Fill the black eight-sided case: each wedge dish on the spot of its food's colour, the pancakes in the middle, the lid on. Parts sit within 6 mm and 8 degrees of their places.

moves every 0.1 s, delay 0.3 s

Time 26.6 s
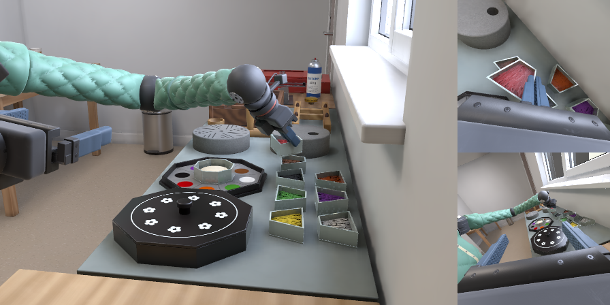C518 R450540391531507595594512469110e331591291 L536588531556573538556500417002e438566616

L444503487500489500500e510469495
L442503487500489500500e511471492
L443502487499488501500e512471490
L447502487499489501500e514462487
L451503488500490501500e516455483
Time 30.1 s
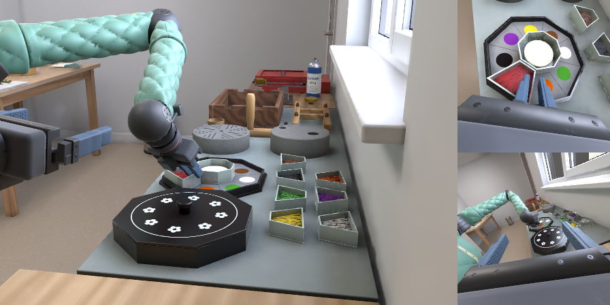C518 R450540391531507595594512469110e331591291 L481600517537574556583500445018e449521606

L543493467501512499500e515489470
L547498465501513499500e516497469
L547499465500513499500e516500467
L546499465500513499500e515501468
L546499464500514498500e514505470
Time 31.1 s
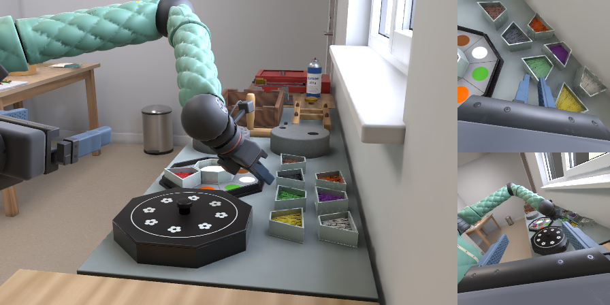C518 R450540391531507595594512469110e331591291 L526594482560571537553500415018e462512577

L539501469500512499500e510510469
L529504476500509498500e508512475
L519506485500506498500e506511481
L509504493499504499500
L502500499
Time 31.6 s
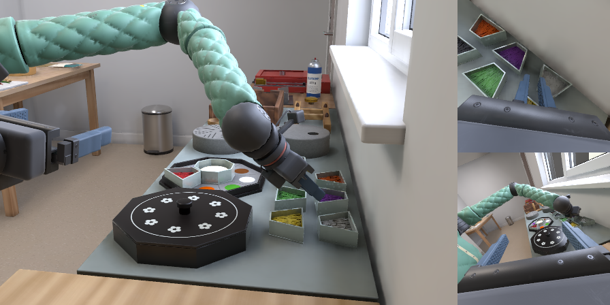C518 R450540391531507595594512469110e331591291 L548596465567569525535501406018e467515563

hold
hold
L500499501
hold
hold
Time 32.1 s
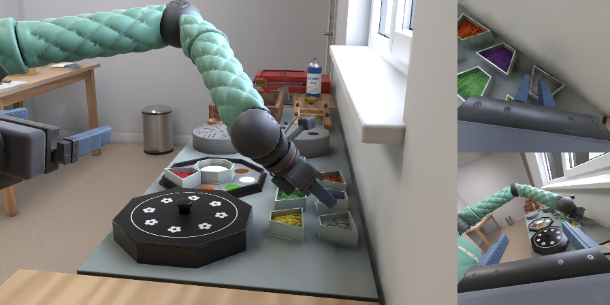C518 R450540391531507595594512469110e331591290 L550597463569569522531500405018e467516562

hold
L501503503
L504508504
L505513504500499500500
L505515503
L503513502
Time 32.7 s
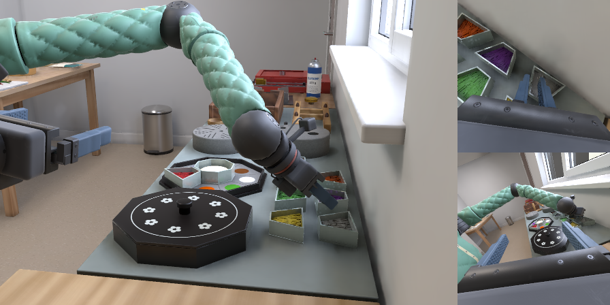C518 R450540391531507595594512469110e331591290 L551599464569569522531500405018e467517562

L500508501
hold
hold
hold
hold
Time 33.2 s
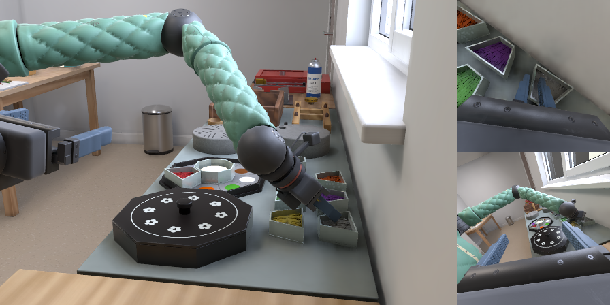C518 R450540391531507595594512469110e331591291 L553605464569569523532500405018e468521561

L499499501500500500482
hold
hold
hold
L500497501
L500491501
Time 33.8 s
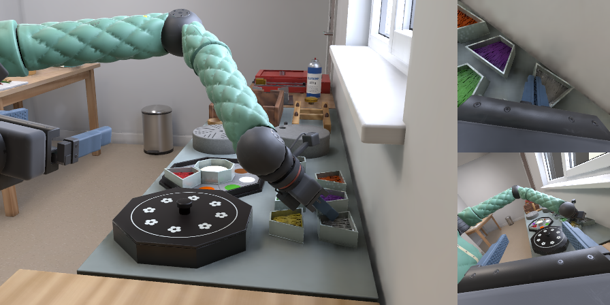C518 R450540391531507595594512469110e331591290 L553605464569569523532500405002e468521561

L498482503
L492472512500501500500e496486510
L487467524e492481522
L481472537500502500500
L476483546500502500500
L474493550500502500500e482498548
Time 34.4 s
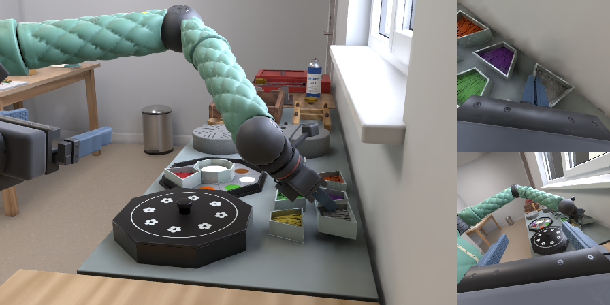C518 R450540391531507595594512469110e331591290 L551597468569569523531500405002e466514567

L474497549500502500500e481498544
L473499550500502500500e478500546
L474498548500503500500e476501545
L473499550
L473499550500502500500
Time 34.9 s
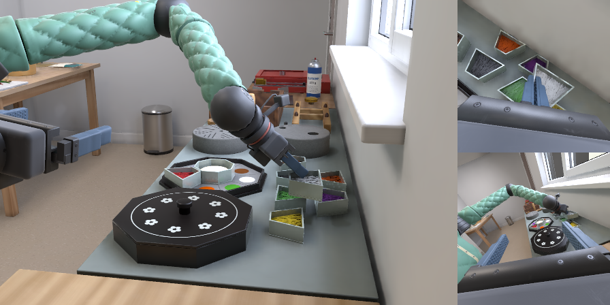C518 R450540391531507595594512469110e331591290 L538591492570569520527500404002e454511595

L473499550500502500500e468506545
L475499548500502500500e466504543
L475499547500502500500e465508540
L477499543500502500500e465510537
L481501533500502500500e472509528
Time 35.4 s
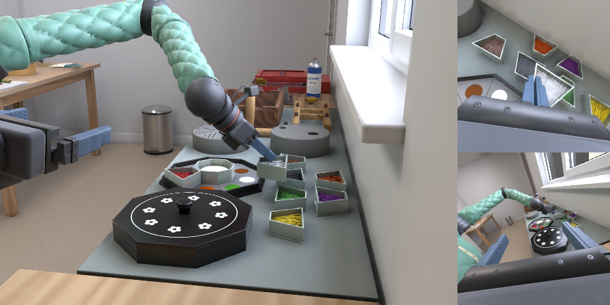C518 R450540391531507595594512469110e331591291 L523591518571569517523500403002e435513622

L488501523e482506517
L494500512e493503507
hold
hold
L499499500
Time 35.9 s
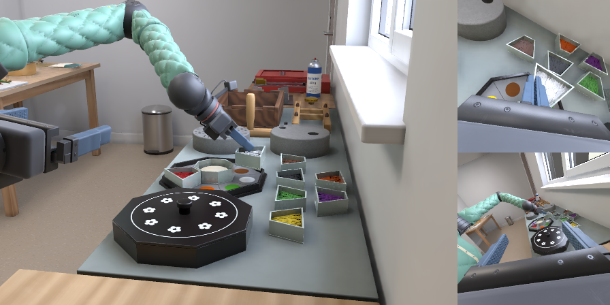C518 R450540391531507595594512469110e331591291 L514592536571569514520500402002e421516636

hold
hold
L499503499
L498508499
L497510500499501500500
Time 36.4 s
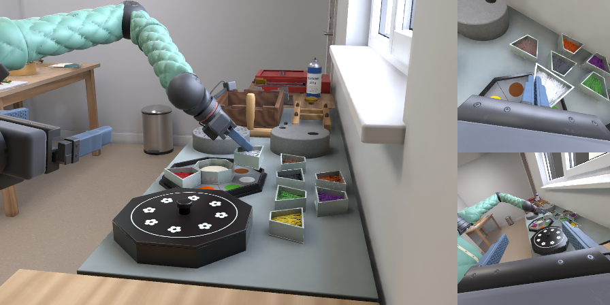C518 R450540392531507595594512469110e331591291 L514592537571569515520500402002e421516636

L496510500
L496509501
L497509501
L498510501
L499509500
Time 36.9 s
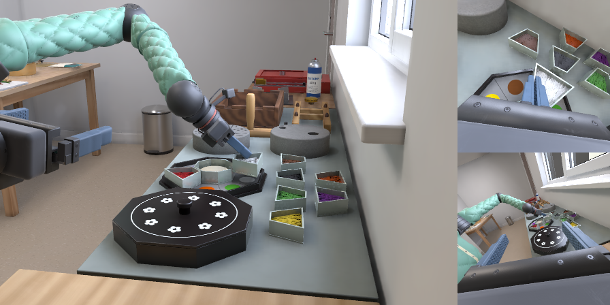C518 R450540391531507595594512469110e331591291 L513598536571569513519500402002e421519636

L500507500e507500494
L500505500
hold
L499499500
hold
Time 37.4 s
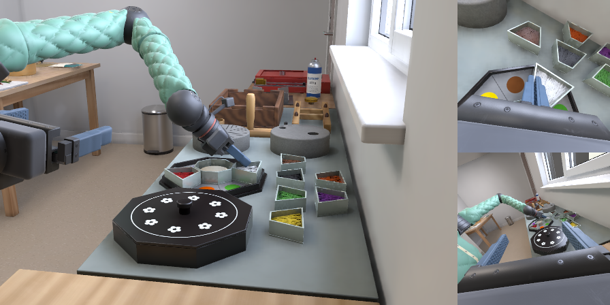C518 R450540391531507595594512469110e331591291 L513603536571569514519500402002e422520636

hold
hold
hold
L500499500
hold
hold
L499499500500500500516
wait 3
L500497500
L500491500
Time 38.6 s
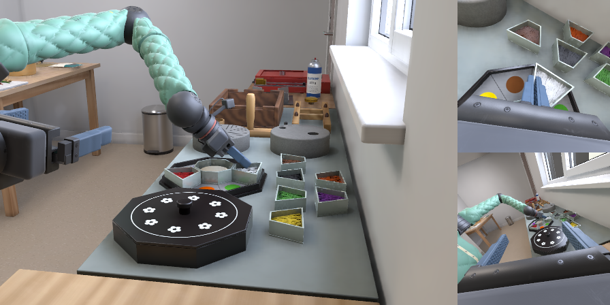C518 R450540391531507595594512469110e331591291 L513603536571569514519500402019e423520635

L502484500500499500500
L515478496500498500500
L531478492500497500500e521487479
L543485488500497500500e530487469
L550492486500496500500e534492465
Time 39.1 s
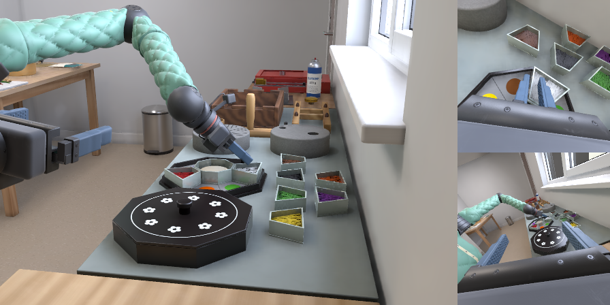C518 R450540392531507595594512469110e331591291 L516598535571569514520500402018e424519634

L552497486500496500500e535497462
L552500486500496500500e534499461
L549501487500496500500e532501461
L545502488500496499500e529504463
L534504491e523505469
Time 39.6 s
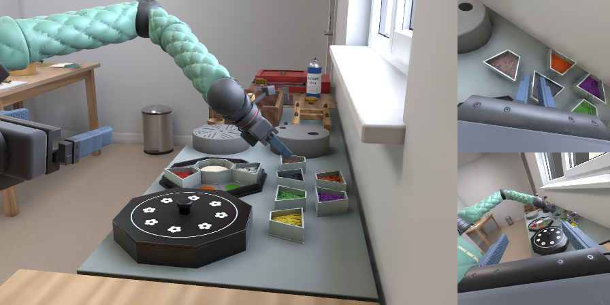C518 R450540391531507595594512469110e331592291 L543594528569570520527500404018e439514618

L522506495500499500500e516507478
L510504499500499500500
hold
hold
hold
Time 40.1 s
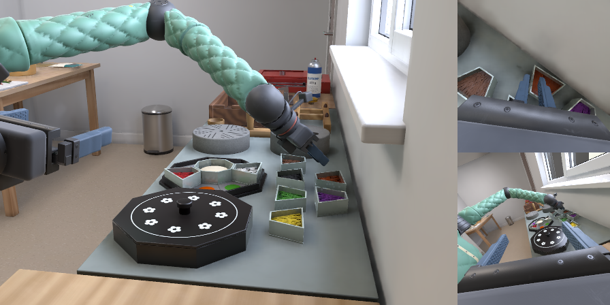C518 R450540391531507595594512469110e331591291 L559597524568570523532500405018e448515606

hold
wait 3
L499499502
hold
hold
hold
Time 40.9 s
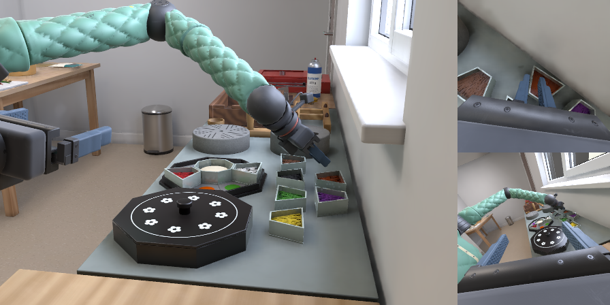C518 R450540391531507595594512469110e331591291 L559597524568569523532500405018e448515606

L501503502
L504508503
L505514504
L504516504
L501513503
L500507501
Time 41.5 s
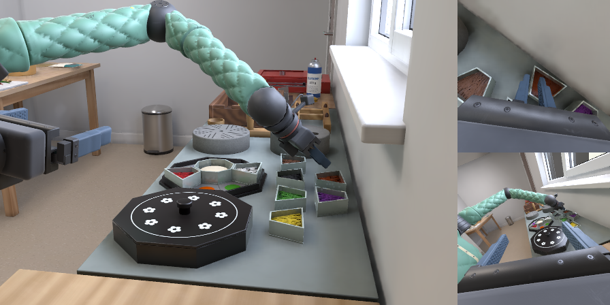C518 R450540391531507595594512469110e331591291 L560600525568569523532500405018e449517605

L499503501
hold
hold
hold
L499499501500500500482
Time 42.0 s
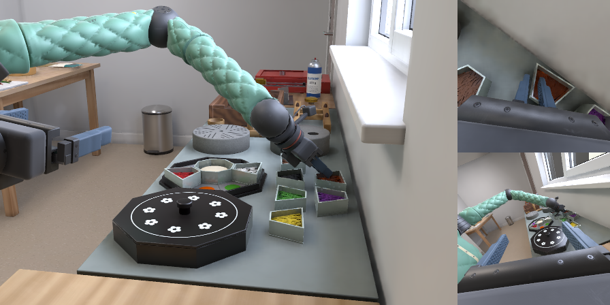C518 R450540391531507595594512469110e331591290 L561605525568569523532500405018e450520605

hold
hold
hold
L499494500
L499487500e502495496
L496477500500503499500e498490501
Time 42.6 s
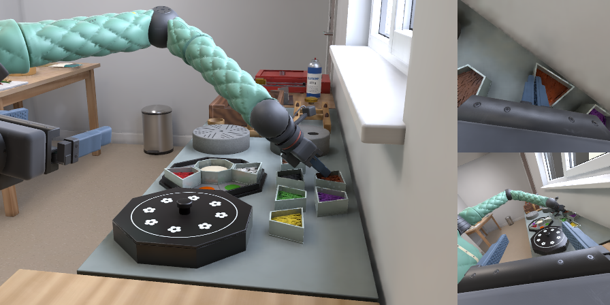C518 R450540391531507595594512469110e331591291 L561605525568569523532500405002e450520605

L490467499500507499500e492487509
L484467497500512500500e487488516
L479477494499517500500e484494521
L476490495499519500500e484500521
L476497495500519500500e485501519
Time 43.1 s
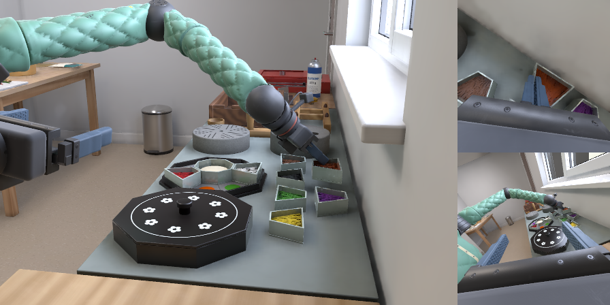C518 R450540391531507595594512469110e331591291 L558593524570569516522501402002e445514610

L476499494500519500500
L475499493500519500500
L474499494499519500500
L474499495499519500500
L474499494500519500500e486499514
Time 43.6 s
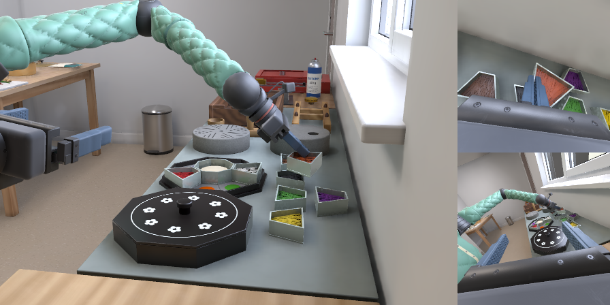C518 R450540391531507595594512469110e331591291 L545591520572569491487501401002e434513623

L474499494500519500500e487496512
L474499494500519500500e488501511
L473499494500519500500e488509512
L473499495500519500500e489507510
L473499494499519500500e490508509
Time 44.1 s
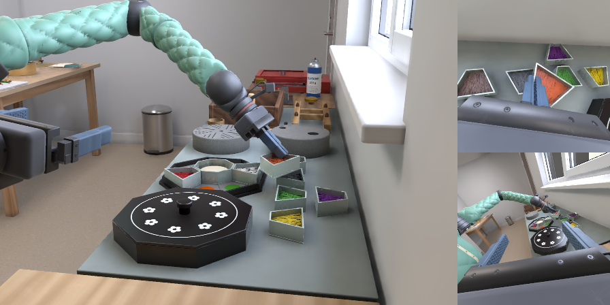C518 R450540391531507595594512469110e331591291 L531591517564569467453501412002e425514633

L473499494499519500500e491509508
L472499495500519500500e491505508
L472498495500519500500
L473498495500519501500
L472499495500519501500
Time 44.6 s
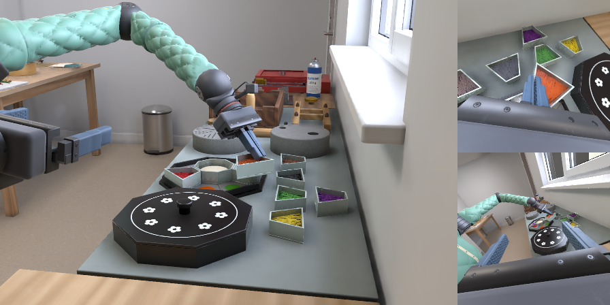C518 R450540392531507595594512469110e331591291 L517592514548569446425501434002e416518640

L472500495500519500500
L472500496500519500500
L474499496500518500500
L477499496500515500500
L483501497500511500500
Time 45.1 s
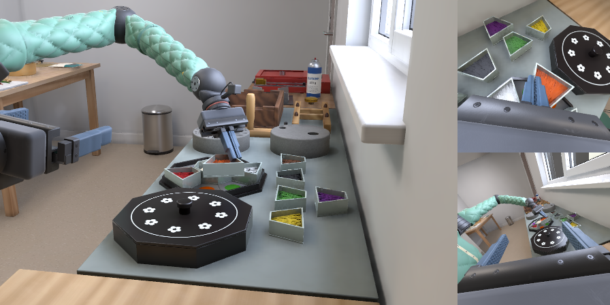C518 R450540391531507595594512469110e331591291 L502592511527569433407501463002e411522644

L490501498500506500500
L495500499500503500500
hold
hold
hold
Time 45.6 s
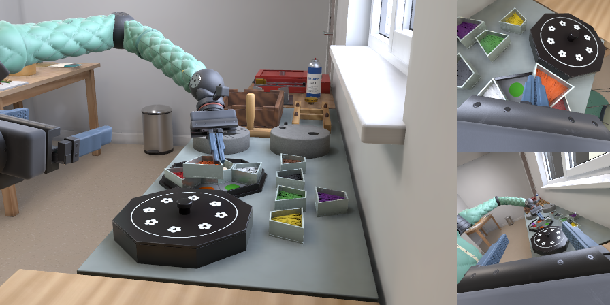C518 R450540392531507595594512469110e331591291 L495593510515569430402501480002e410525645

hold
hold
L499498499
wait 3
L499503501500500501500
L499507502e506501496
L499510503499500501500e504501498
L499509504
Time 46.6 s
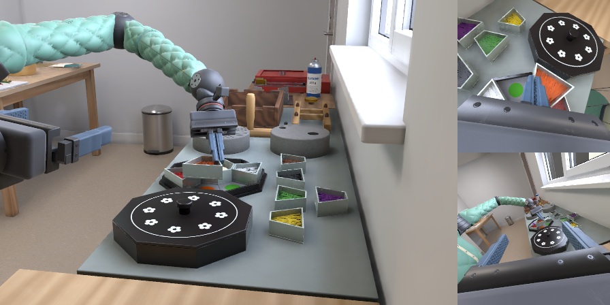C518 R450540392531507595594512469110e331591291 L495593510515570430402501480002e411525645

L499509504
L499509502
L499509501
L499509500
L499507499
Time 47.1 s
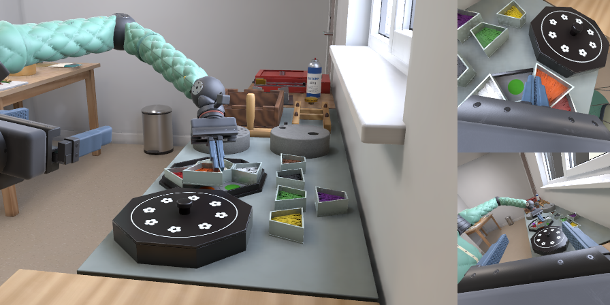C518 R450540392531507595594512469110e331591291 L495599511514569429402499480002e411526645

L499505499
hold
L499500500
L499499500
hold
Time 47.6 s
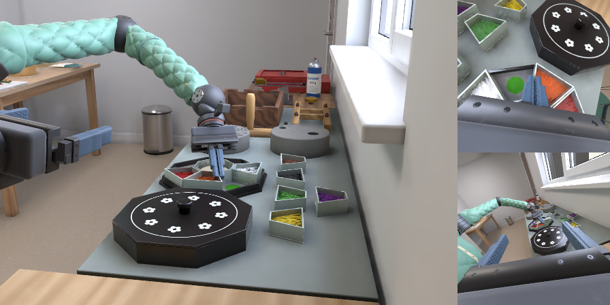C518 R450540392531507595594512469110e331591291 L495603511514569429402499480002e412528644

L499499500500500500516
hold
hold
hold
L499498500
L499493500
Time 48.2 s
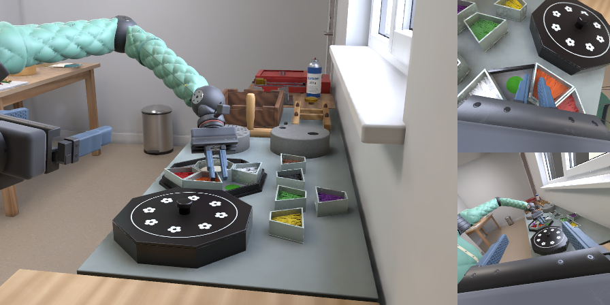C518 R450540392531507595594512469110e331591291 L495604511514569429402499480018e412528644

L501486499
L508479495501503500500
L518477489501506500500
L528483482501509500500e534494474
L536491478501511500500
L540496476501513500500
